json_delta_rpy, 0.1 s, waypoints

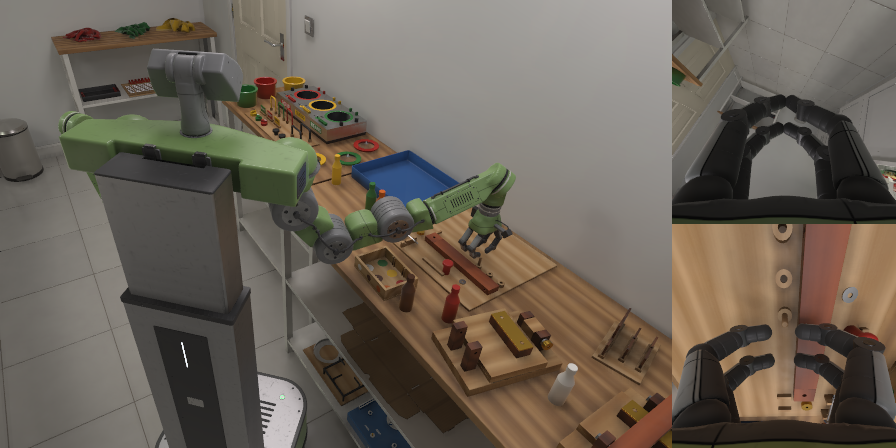R 354 -694 59, 0 0 -100, -71 71 0, 22, tips 18 -19 130, 18 19 131, -18 19 131, -18 -19 131. L 357 548 186, 61 35 -71, -74 57 -35, 0, tips 18 8 146, 18 -5 146, -18 -7 146, -18 6 146. Base. Camera -829 -497 961, 79 16 -59, 23 -97 4

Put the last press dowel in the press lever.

{"right": {"position": {"x": -1.4, "y": 0.8, "z": -23.2}, "grip": 0.17, "thumb": {"thumb_x": 0.0, "thumb_y": 0.1, "thumb_z": 0.0}, "index": {"index_x": 0.0, "index_y": -0.4, "index_z": 0.1}, "middle": {"middle_x": 0.0, "middle_y": 0.3, "middle_z": 0.1}, "ring": {"ring_x": 0.0, "ring_y": 0.1, "ring_z": 0.2}}, "left": {"position": {"x": 0.4, "y": -0.1, "z": -0.2}, "rotation": {"roll": -0.5, "pitch": 0.6, "yaw": -0.3}, "thumb": {"thumb_x": 0.0, "thumb_y": -2.6, "thumb_z": -1.0}, "index": {"index_x": 0.0, "index_y": 2.9, "index_z": -2.0}, "middle": {"middle_x": 0.0, "middle_y": 3.3, "middle_z": -0.9}, "ring": {"ring_x": 0.0, "ring_y": -3.4, "ring_z": -1.9}}, "base": {"forward": 0.1, "left": 0.2, "turn_left": 0.0}}
